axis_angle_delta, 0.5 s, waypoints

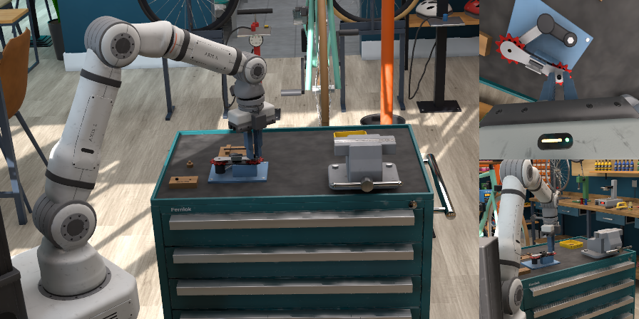R 573 -57 70, 1 0 -100, 98 -18 1, 13. Base. Camera -640 -1465 856, 58 71 -40, 75 -66 -6

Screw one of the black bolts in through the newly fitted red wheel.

position: 0.0 0.0 -0.1; rotation: 0.00 0.01 1.00 62.0
base: 0.0 0.0 0.0
